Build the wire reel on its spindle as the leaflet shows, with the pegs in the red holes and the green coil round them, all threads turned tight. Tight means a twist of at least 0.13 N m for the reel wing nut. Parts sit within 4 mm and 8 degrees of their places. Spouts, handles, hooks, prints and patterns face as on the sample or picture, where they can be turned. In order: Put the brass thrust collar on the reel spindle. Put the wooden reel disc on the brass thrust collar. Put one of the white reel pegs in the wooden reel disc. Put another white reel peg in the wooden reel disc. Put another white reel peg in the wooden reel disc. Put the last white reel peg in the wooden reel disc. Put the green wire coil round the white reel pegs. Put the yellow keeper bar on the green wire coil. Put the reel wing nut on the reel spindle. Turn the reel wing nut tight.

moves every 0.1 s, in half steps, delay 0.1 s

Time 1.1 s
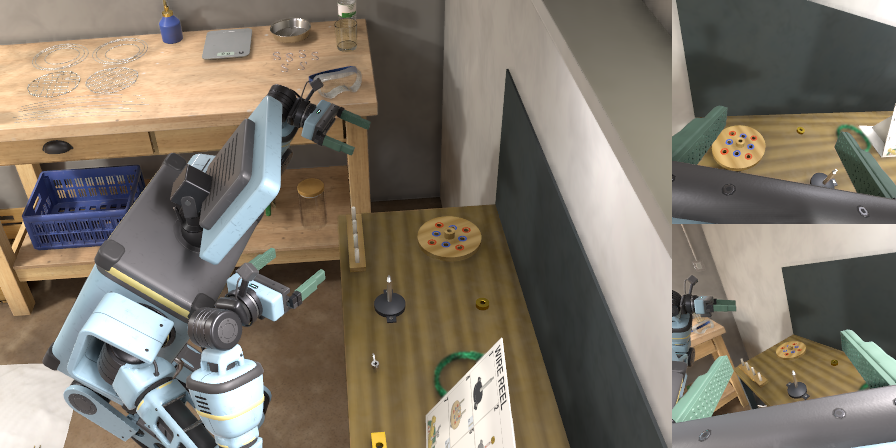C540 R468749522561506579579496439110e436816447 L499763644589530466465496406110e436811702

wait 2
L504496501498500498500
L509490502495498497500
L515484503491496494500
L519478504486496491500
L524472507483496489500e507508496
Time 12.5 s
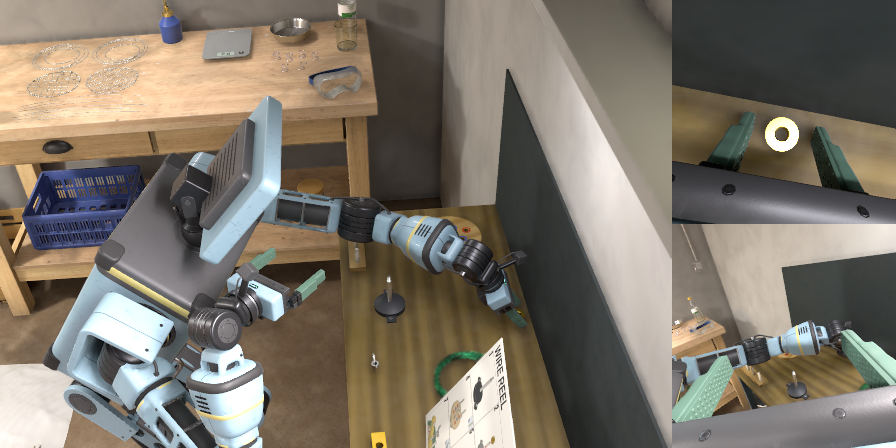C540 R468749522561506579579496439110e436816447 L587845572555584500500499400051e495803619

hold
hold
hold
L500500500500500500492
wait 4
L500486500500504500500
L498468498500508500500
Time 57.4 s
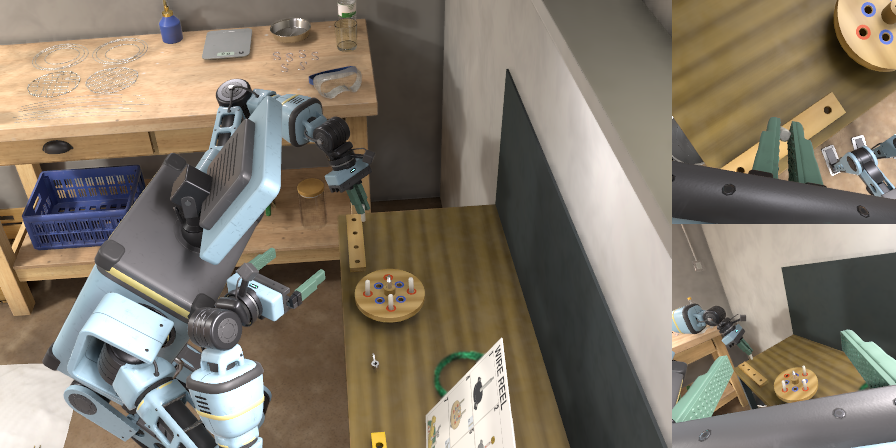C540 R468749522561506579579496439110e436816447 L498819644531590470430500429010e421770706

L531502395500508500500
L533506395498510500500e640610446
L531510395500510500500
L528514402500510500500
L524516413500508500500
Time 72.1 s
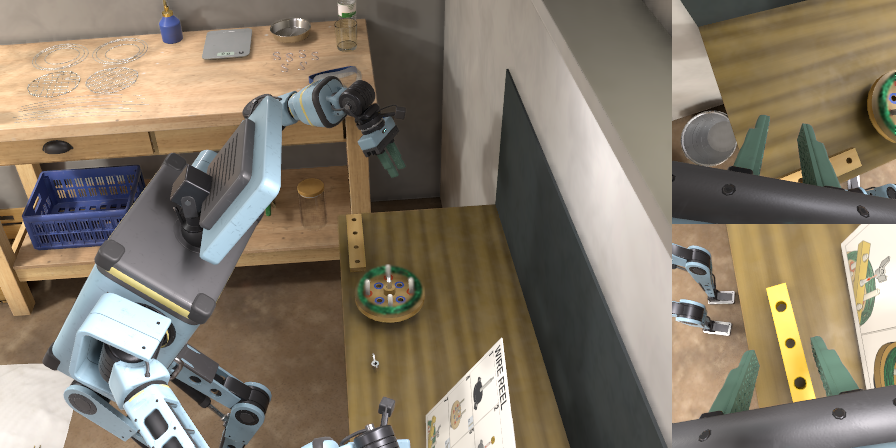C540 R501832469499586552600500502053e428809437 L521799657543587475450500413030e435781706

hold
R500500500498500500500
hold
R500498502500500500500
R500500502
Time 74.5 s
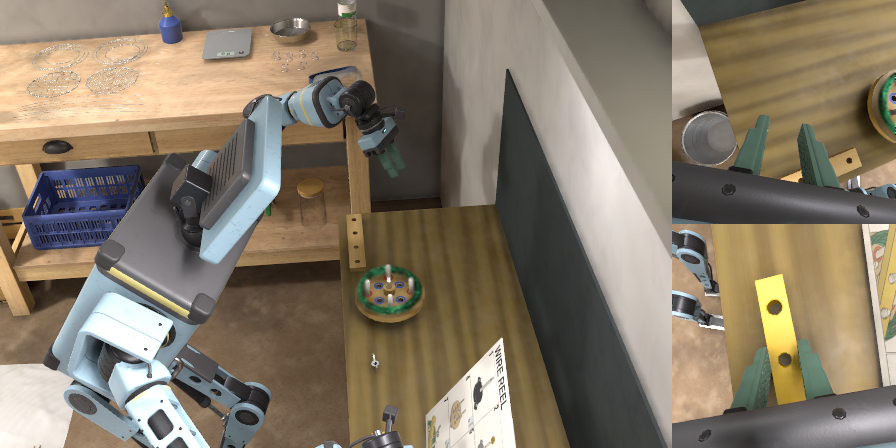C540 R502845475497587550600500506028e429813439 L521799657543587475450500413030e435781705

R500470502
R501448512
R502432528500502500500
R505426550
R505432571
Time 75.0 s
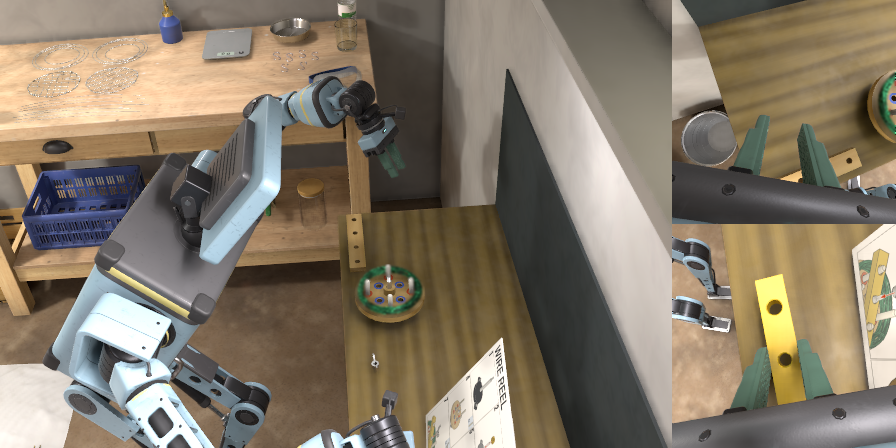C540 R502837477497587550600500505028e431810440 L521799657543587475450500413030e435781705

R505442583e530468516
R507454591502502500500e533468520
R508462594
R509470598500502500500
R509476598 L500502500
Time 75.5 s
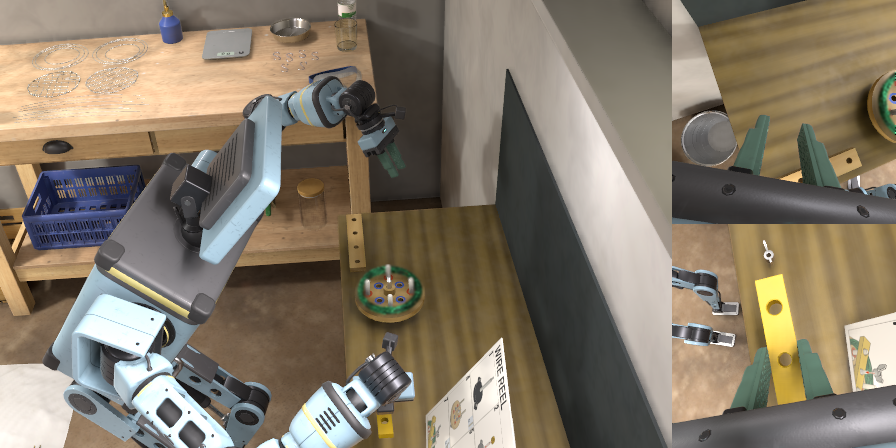C540 R504819501498587550600500504028e440803446 L521799657543587475450500413030e435781705

R507482601
R507484601502502500500
R509488600
R509490602
R508492605500502500500
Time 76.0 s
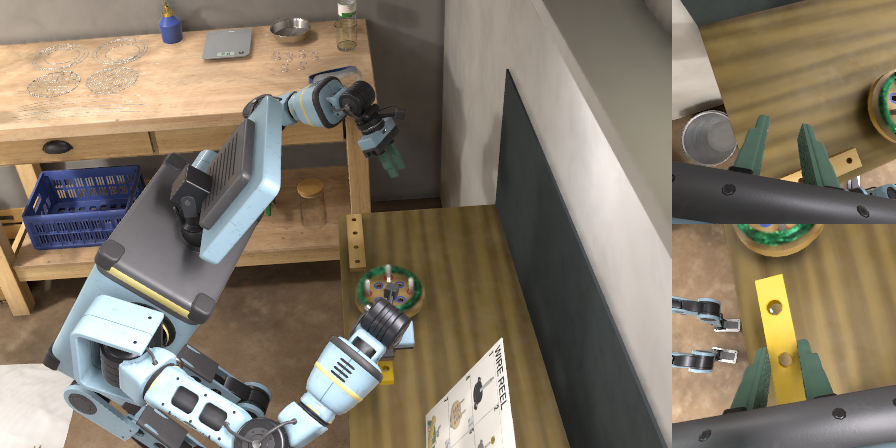C540 R507814528498587550600500502028e452800459 L521799657543587475450500413030e435781705

R509496602
R507498603
R509500600
R507502603500502498500
R509504602
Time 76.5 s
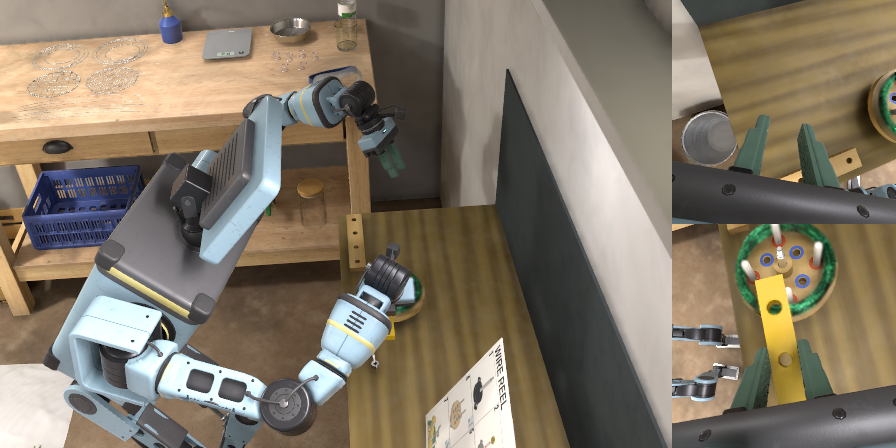C540 R509813557498587550600501502028e461797479 L521799657543587475450500413030e435781705

R509504600502502500500
R507506592502502500500
R505508583
R505506560
R504504538
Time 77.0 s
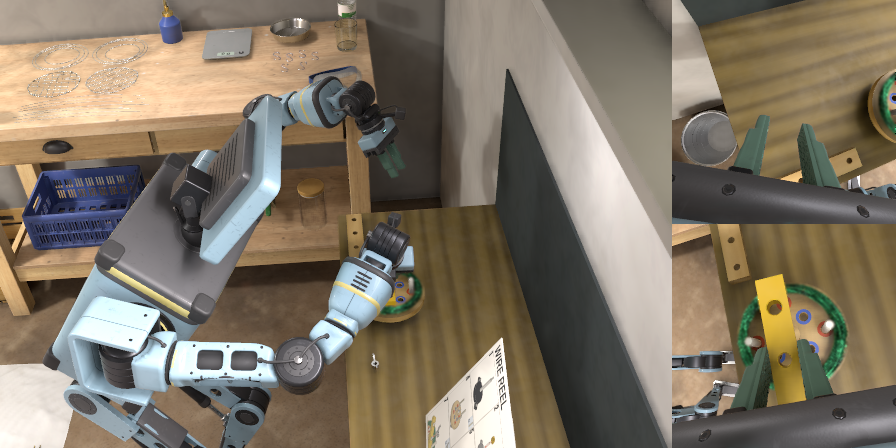C540 R511815583499587550600501500028e465794500 L521799657543587475450500413030e435781705

R501502516
R501500504
hold
hold
R502510502
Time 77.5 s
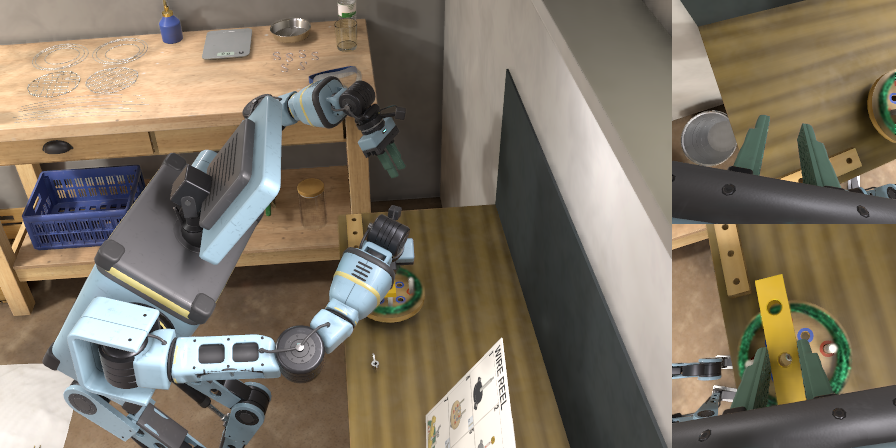C540 R511816588500587550600500500028e465793505 L521799657543587475450500413030e435781705

R504520501
R502526502
R500526500
R500526500
R500524500
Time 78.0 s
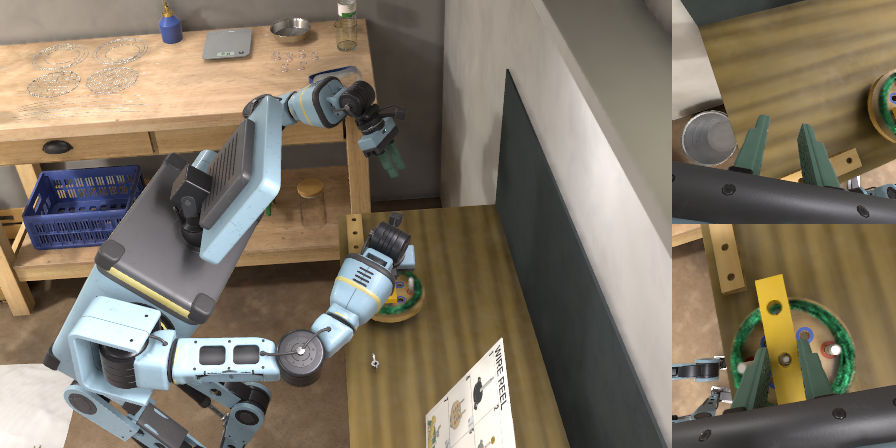C540 R512821589500587550600500500028e465796504 L521799657543587475450500413030e435781706

R500514500
hold
hold
R500508500
R500516500
R500518500
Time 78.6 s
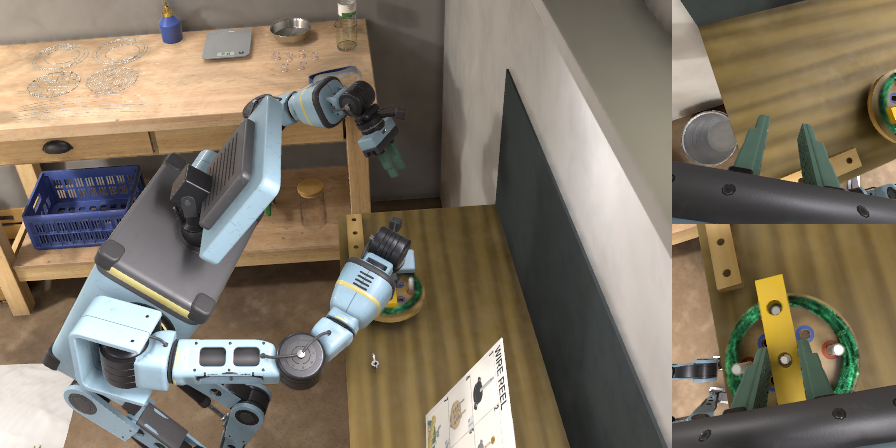C540 R512825589500587550600500500028e464798504 L521799657543587475450500413030e435781706

R500514500
R500508500
hold
hold
R500504500500500500526
hold
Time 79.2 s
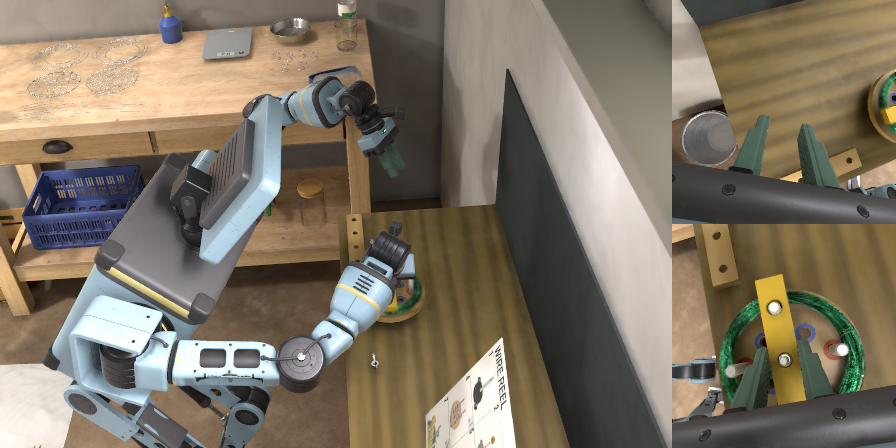C540 R512827589500587550600500500028e464799504 L521799657543587475450500413030e435781706

hold
hold
hold
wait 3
R502486498500504500500 L497502486502502500500
R501470496500508500500 L494502471502506502500
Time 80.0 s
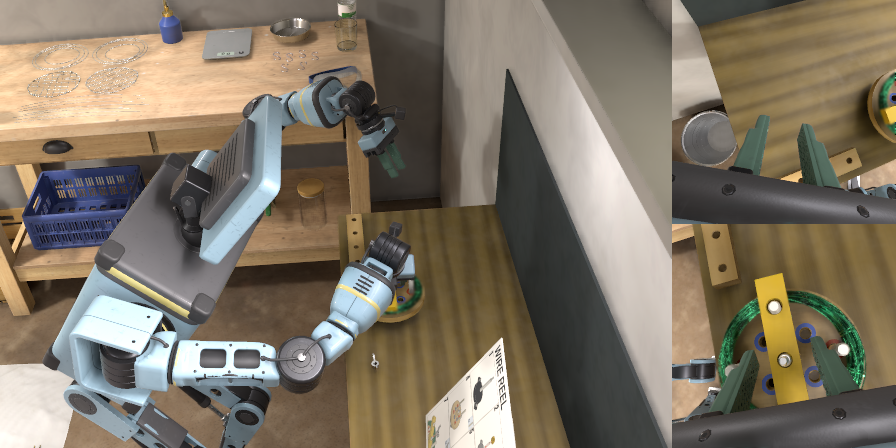C540 R512828589500587550600500500054e464800504 L521799657543587475450500413030e435781706

R497448486500516500500 L491504447505510503500
R493432475500526500500 L488508425507514505500
R486428454500532500500 L484510407509518506500
R480434435500536500500 L483512401510520508500
R473446422500536500500 L482512397510520508500e590532452
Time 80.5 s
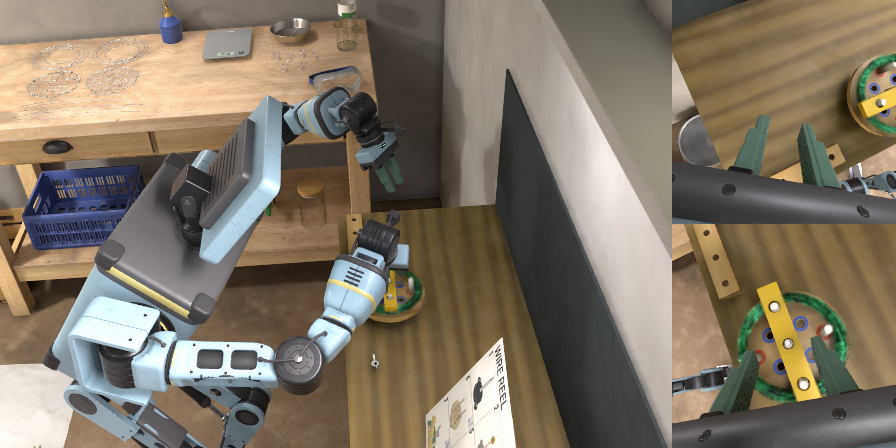C540 R510813583509587549598500481054e465793496 L518801641537589475441503419030e447786702

R470456414500536500500 L480514398510520508500
R469464411500536500500 L480514398512520508500
R468472409500536502500 L480516398512520508512
R468478407500536502500 L483516399510520508500e571494432
R467482405498536502500 L483518399510520508500e560474436
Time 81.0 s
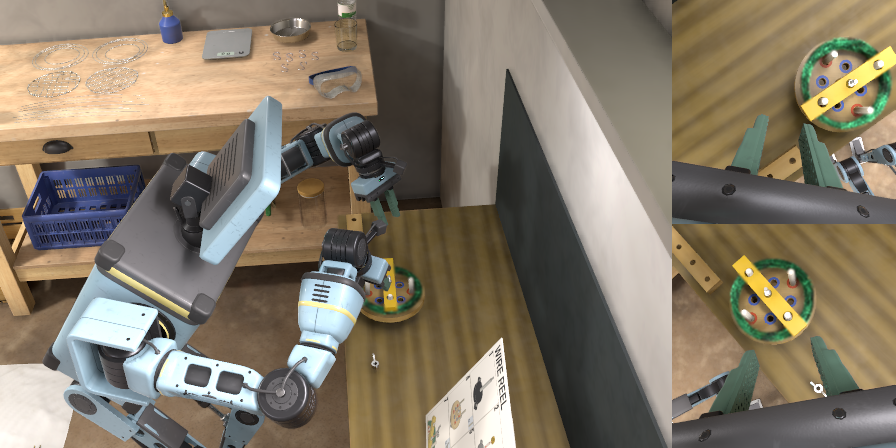C540 R502801559526586543586500449054e460790473 L513805613527594479426506433040e472794685

R467486405498536500500 L481520402509520506500e554472435
R467490405500536500500 L481524402509520506500e552478428
R467492403500536502500 L483524401510520508500e549476422
R465494403500536502500e452504437 L483526401510520508500e544476417
R465498403500536500500 L482530406509520506500e539490414
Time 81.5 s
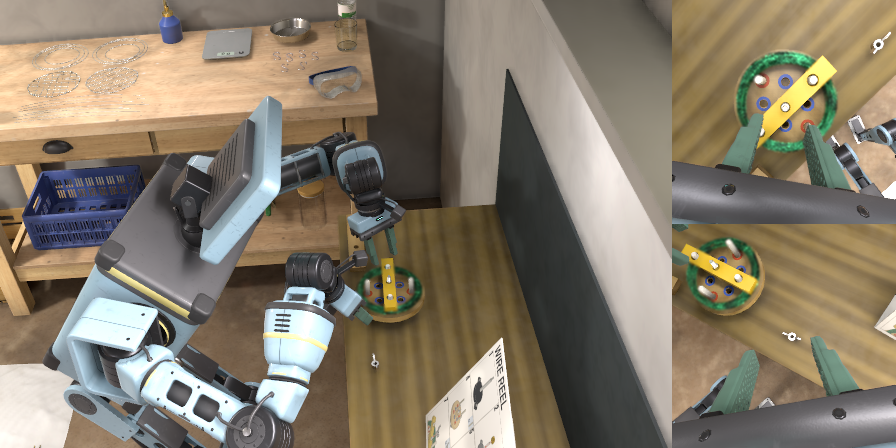C540 R493797533539586532563500422054e448789453 L508811586516598485414506449042e487787665

R465500403498536500500 L482534408509520506500e534504411
R465500403498536500500 L482538406510520508500e529506406
R465502403500536500500 L482542408510520508500e522492410
R465504401500536502500 L485546411509520506500e515492415
R465506403500536502500 L486550415509520506500
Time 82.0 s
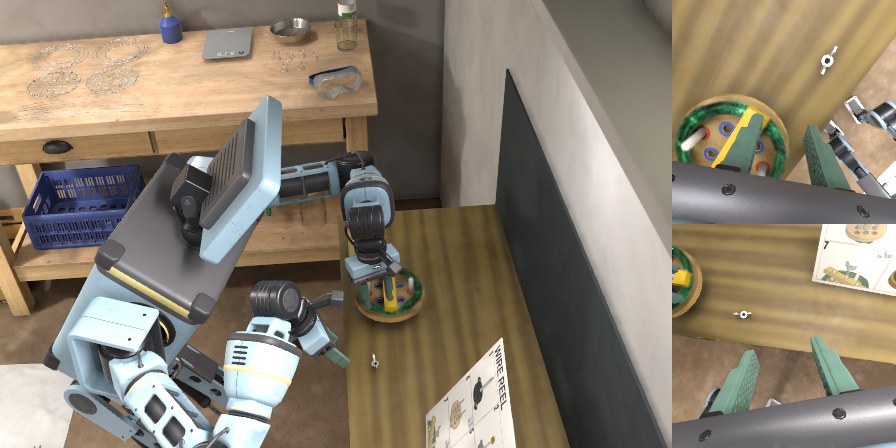C540 R484797506548586517532500405054e431789436 L503821560506599492406504467042e496785639

R468508409500534500500 L486552423508518507500
R470510418498530500500 L489548437507516505500
R477508441498522500500 L493536457505512503500
R486504464500514500500 L494524473503508503500
R494502483500508500500 L498512488
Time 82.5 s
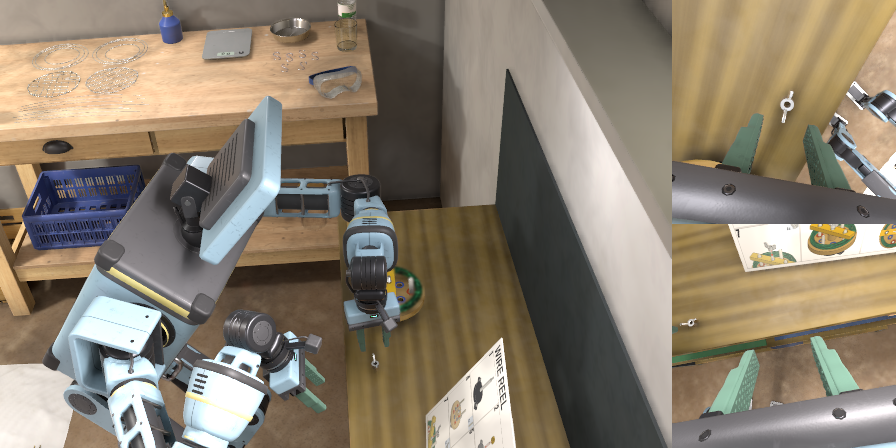C540 R476799484550587503505500400054e412790425 L499832542501600499402501481042e497788618

L499504496
hold
R500500502
L500502500
L502510500500502500500
L502522502
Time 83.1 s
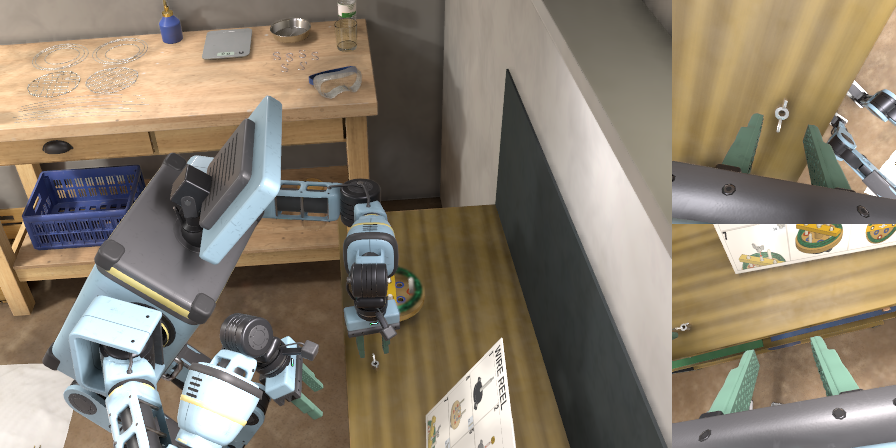C540 R474799481550586500500500400054e410790425 L499835540500600500401500484042e497789617

L502538502500502500500
L502548502
L502542500500502500500
L502528500
L500512500
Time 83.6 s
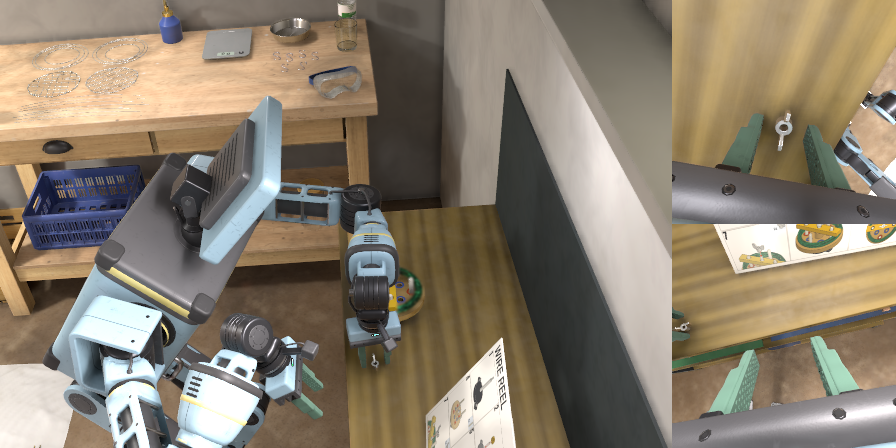C540 R474799481550586500500500400054e410790425 L499844540499600500401499485042e496794617

hold
hold
hold
L500500500500500500466
hold
hold
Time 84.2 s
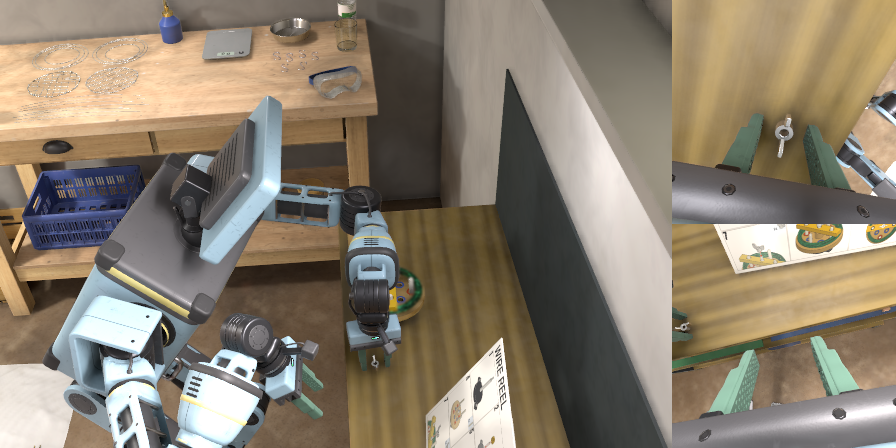C540 R474799481550586500500500400054e410790425 L499846540500600500401499486038e496795617

hold
hold
hold
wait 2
L500488500
L500474500500502500500
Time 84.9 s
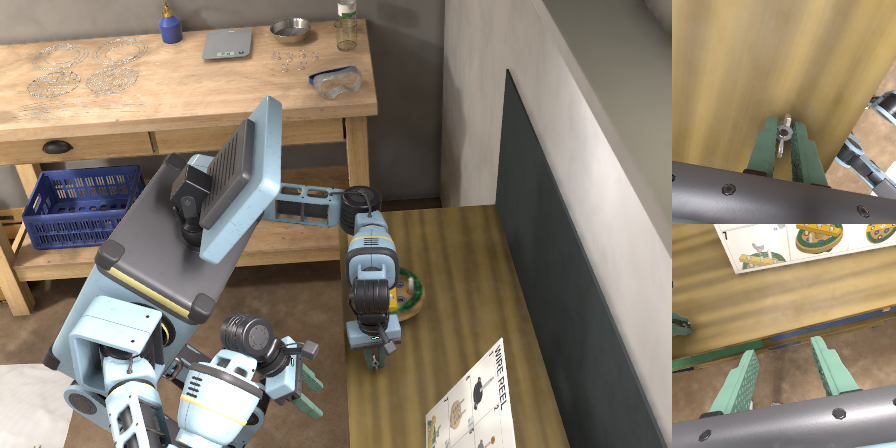C540 R474799481550586500500500400054e410790425 L499846540499600500401499486015e496795617

L501452504
L501432512500504500500
L505420525500506500500
L509418541500506500500e502450536
L512426559500506500500e499440555
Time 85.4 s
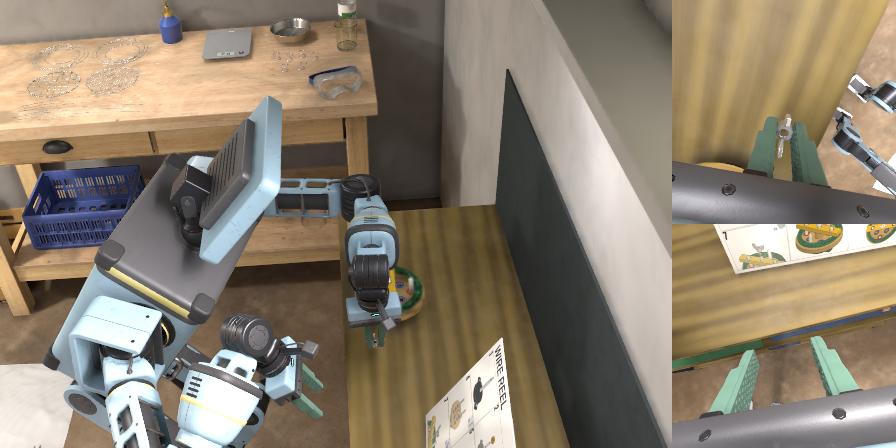C540 R474799481550586500500500400054e410790425 L500829544500600500401500490015e497788620

L517438570500506500500e496450568
L519454582500506502500e493468573
L519466588502506502500e489484582
L522480593502506500500e483478585
L521490592500506500500e479484586
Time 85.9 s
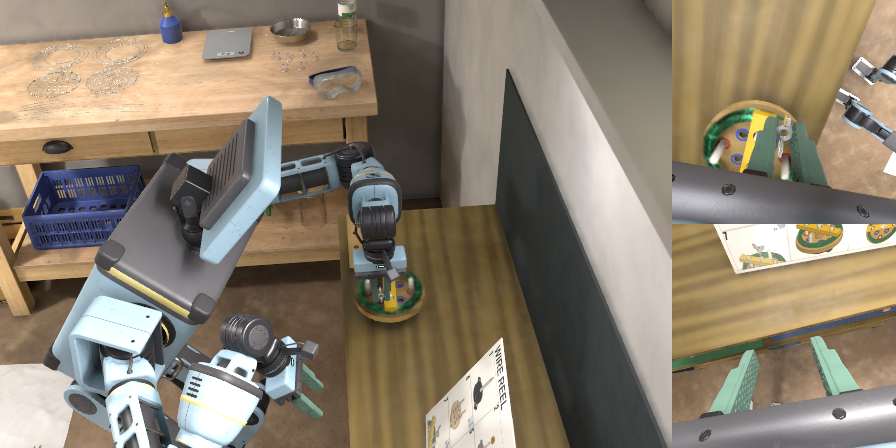C540 R474799481550586500500500400054e410790425 L505816563500600500400500495015e496777638

L520498586500504500500e476496579
L516506574500504500500
L511506553
L509506533502502500500
L505504515
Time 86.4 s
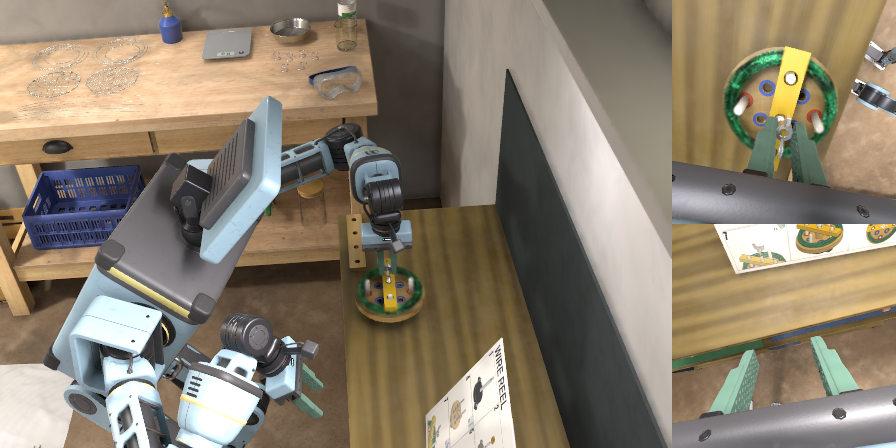C540 R474799481550586500500500400054e410790425 L510816585500600499400500499015e490776658

hold
hold
L500504500500506500500
L500508502500514500500
L500512502500518500500
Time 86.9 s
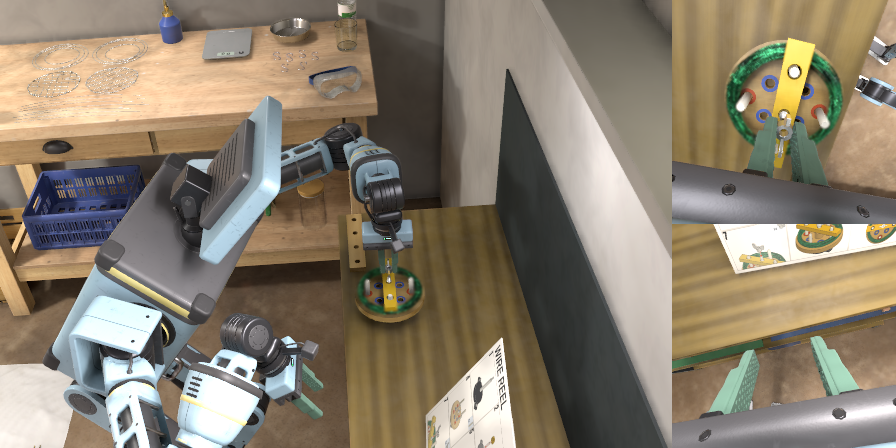C540 R474799481550586500500500400054e410790425 L510817586500600500400500503015e489777659

L500516500500516500500
L500518500500510500500
L500520500
L500520500
L500518500
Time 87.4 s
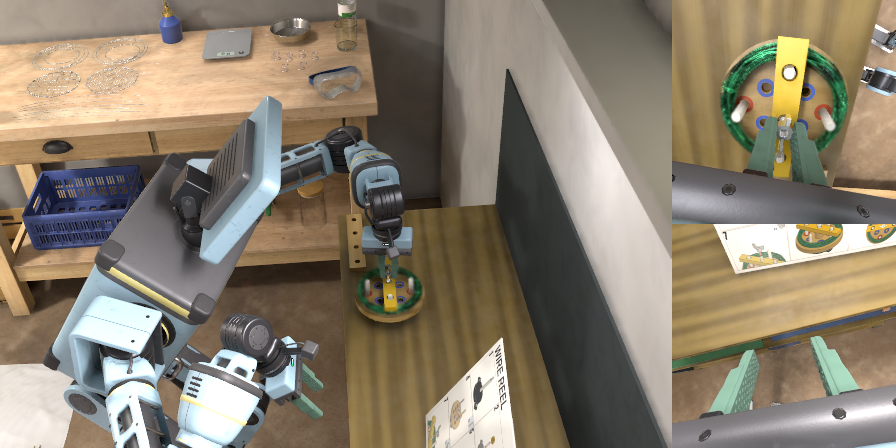C540 R474799481550586500500500400054e410790425 L510822586500600500401500513015e489779659

hold
L500504500
hold
hold
L500504500500500500534
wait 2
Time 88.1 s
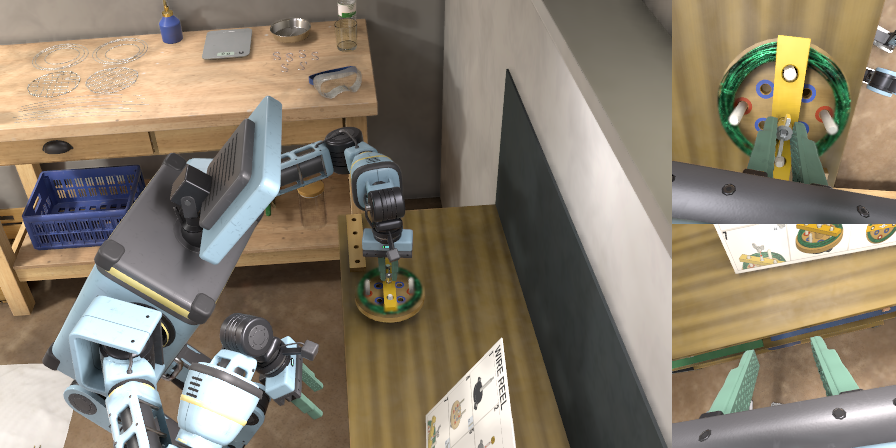C540 R474799481550586500500500400054e410790425 L510823586500600500401500513019e489780660

hold
hold
hold
L502500500500492500500
L502500500500476500500
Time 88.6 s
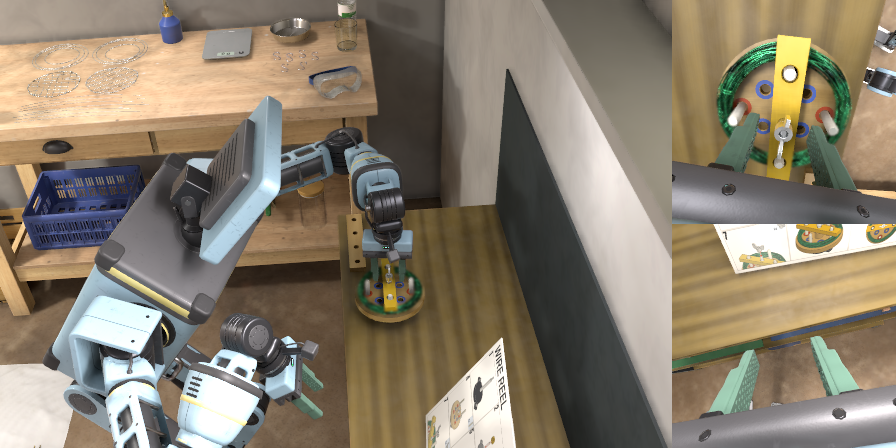C540 R474799481550586500500500400054e410790425 L510824586500600500401500513049e489780660

L500500500500472500500
hold
hold
hold
L490488500
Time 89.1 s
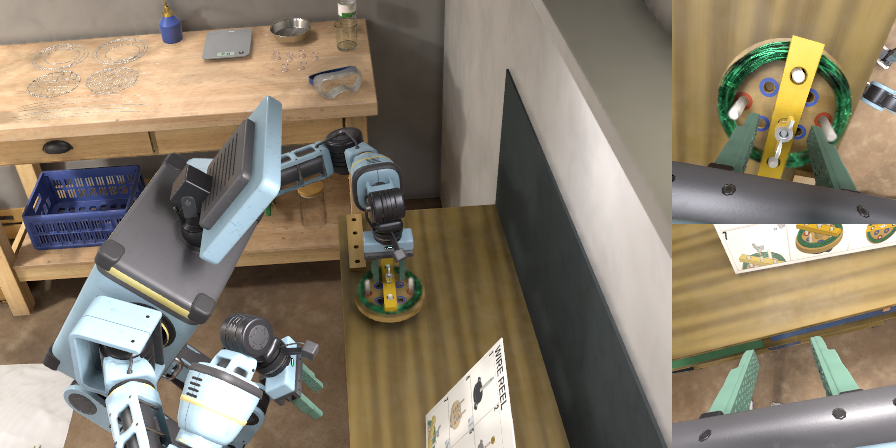C540 R474799481550586500500500400054e410790425 L510824586500600500400500498049e489780660

L478478494500498500500
L476482474500484500500
L480494455500472500500e513488466
L474500463500466500500e509488476
L466502485500464500500e501490496
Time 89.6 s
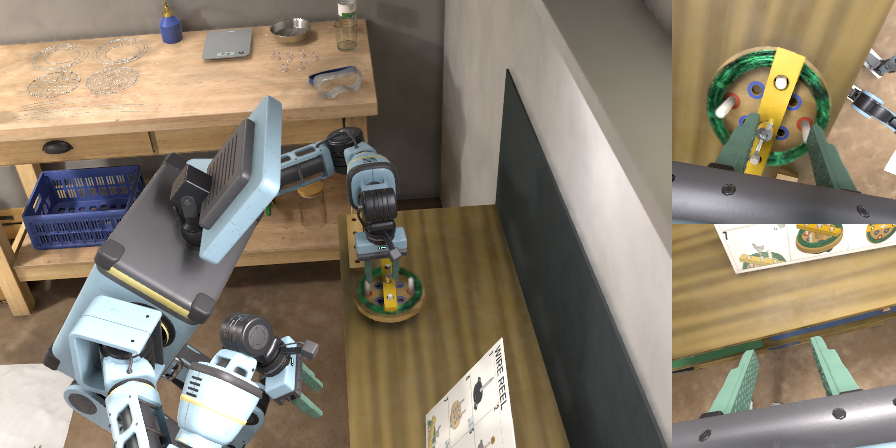C540 R474799481550586500500500400054e410790425 L506820581500600500401500487049e491778656

L466500511498464500500
L474500530498464500500
L492500539500466500500
L514500536500466500500
L535500519500464502500
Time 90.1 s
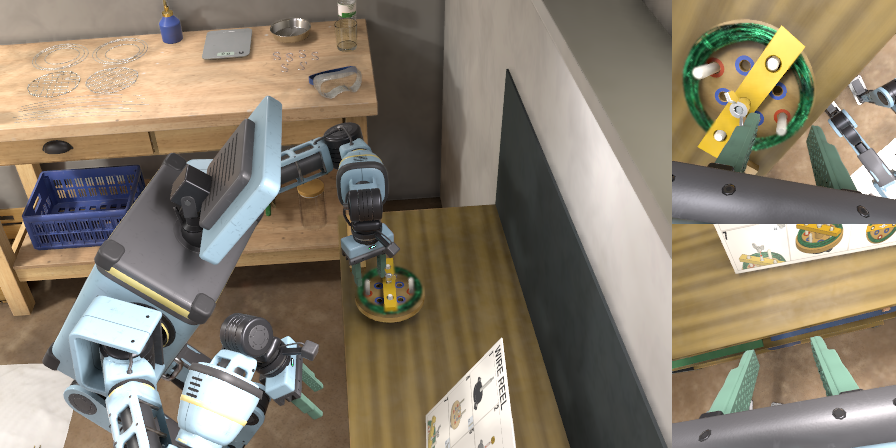C540 R474799481550586500500500400054e410790425 L499821583500600500409500457049e489777660

L547502498500464502500
L548502474500466500500
L539500455500466500500
L520500449500466498500
L498500453500466498500
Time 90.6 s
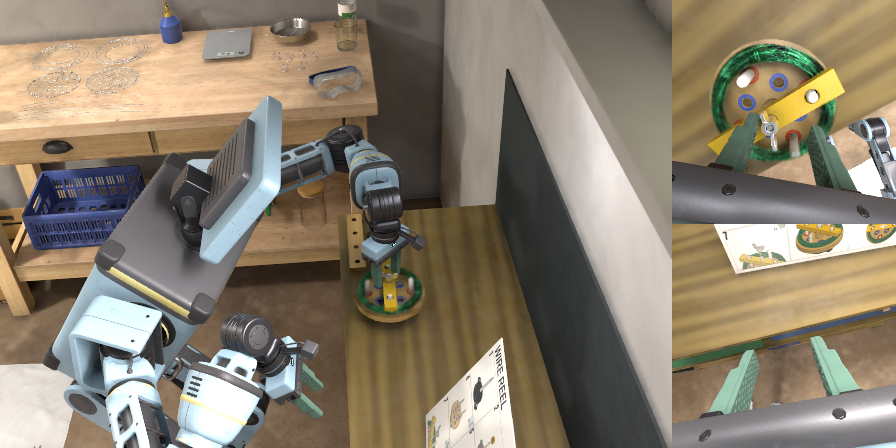C540 R474799481550586500500500400054e410790425 L510821582499600500431499428049e491777656

L477500470500464498500
L463500489500464500500e500492500
L462500512500466500500e492490518
L472500531498466500500e487494534
L496500538498464500500
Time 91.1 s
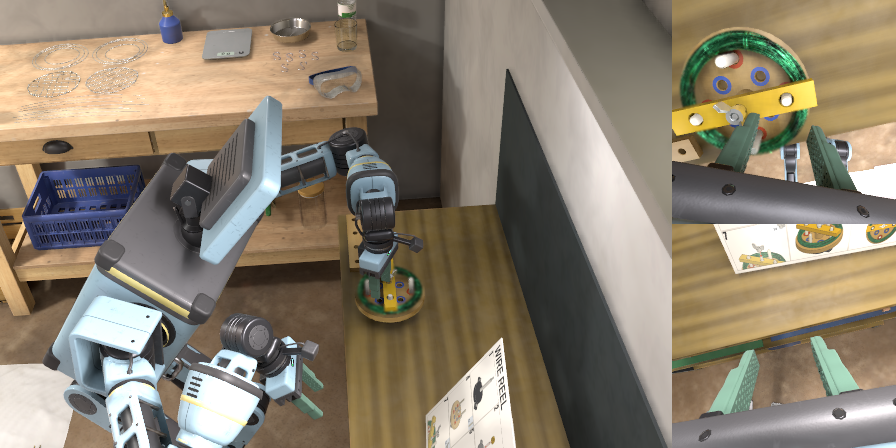C540 R474799481550586500500500400054e410790425 L504821576500600500459500409049e492775652

L520502537500464502500
L544502523500466502500
L557500508500466500500
L557500488500464500500
L545500472500464500500
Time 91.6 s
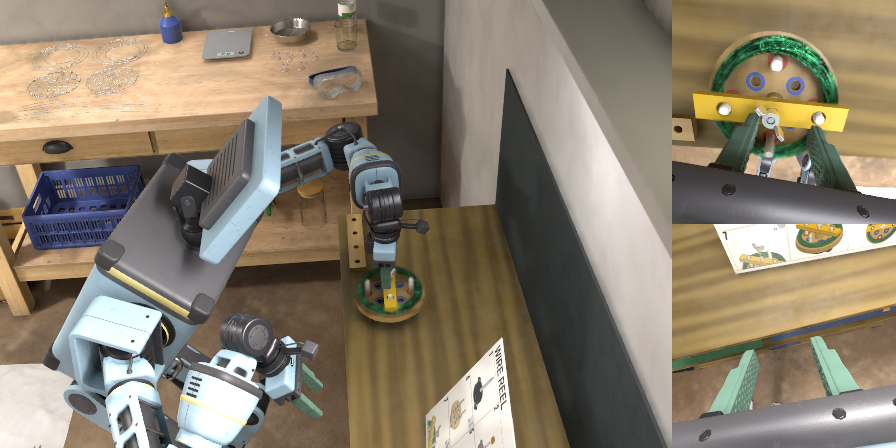C540 R474799481550586500500500400054e410790425 L511821583500600500491500400049e490776657

L520500461500466500500
L496500460500466498500
L472500473500466498500
L459500490500464500500
L463500510500464500500e493490516
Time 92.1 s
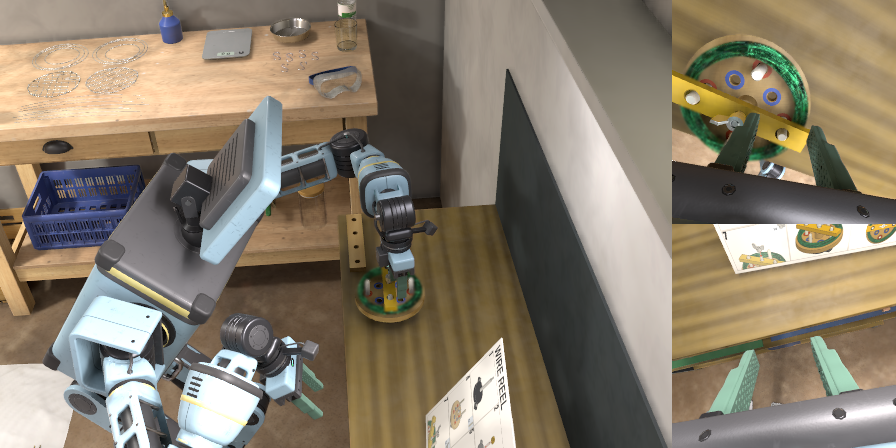C540 R474799481550586500500500400054e410790425 L514821575500600500525500403049e493775649

L477500527500466500500
L501500543500466500500
L523500548500464500500
L541500540500464500500
L552500526500466502500
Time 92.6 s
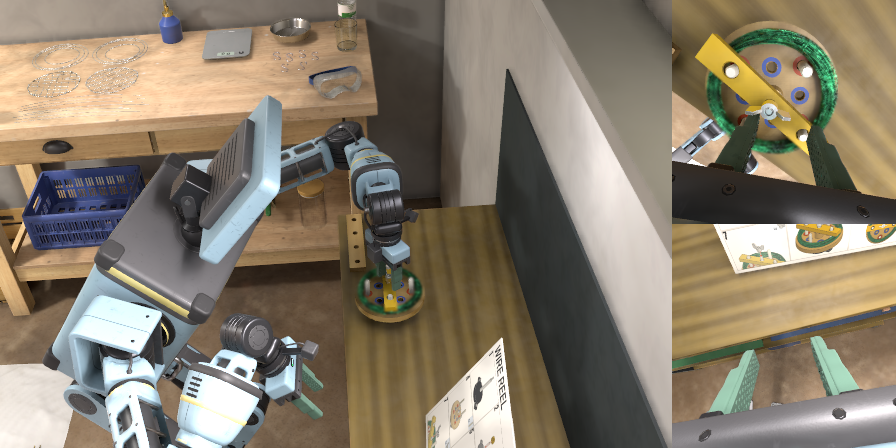C540 R474799481550586500500500400054e410790424 L511821582500600500555500417049e490774657

L549502502500466500500
L537502480500464500500
L513500465500464500500
L491500459500466500500
L473500469500466498500
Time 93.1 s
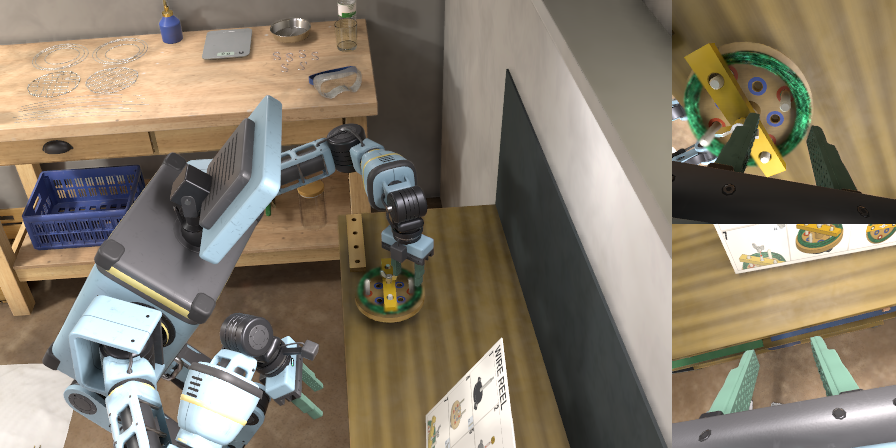C540 R474799481550586500500500400054e410790425 L521821582499600500580501440050e491774653

L463500488500466498500e497486503
L464500516500466500500e489492527
L475500538498464500500e484500542
L493500555498464500500e480500549
L511500559500466502500
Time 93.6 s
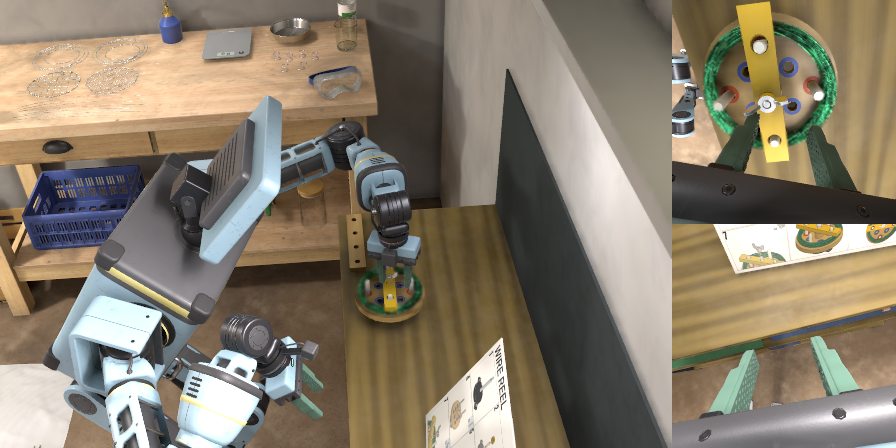C540 R474799481550586500500500400054e410790425 L513821582501600500595499470049e490773656

L526502546500466502500
L531500522500468500500
L492500490500480500500
L452502467500494500491
L457508472
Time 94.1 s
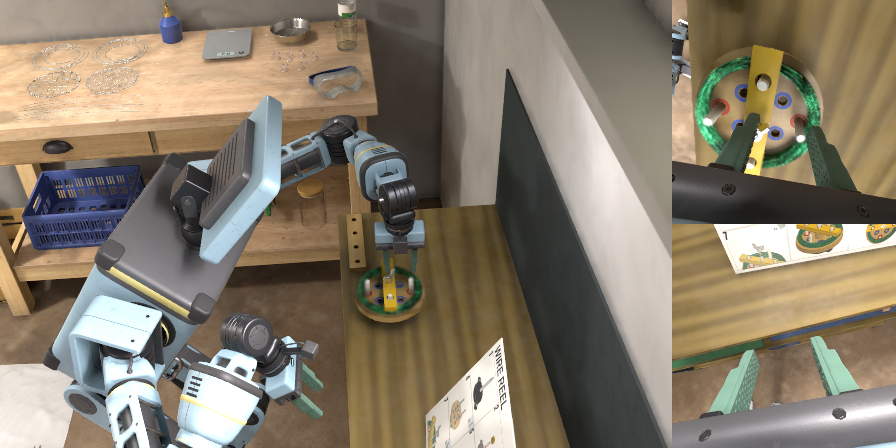C540 R474799481550586500500500400054e410790425 L516822590500600500600500498049e487773662

L483514489
L498514500
hold
L500500500500500500500
L500498500500500500468
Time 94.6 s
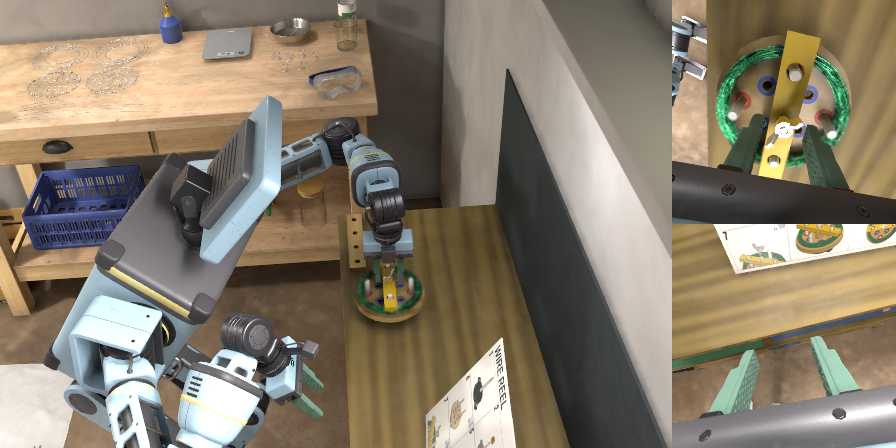C540 R474799481550586500500500400054e410790425 L510824586500600500600500498041e488774661

L500500500
hold
hold
hold
hold
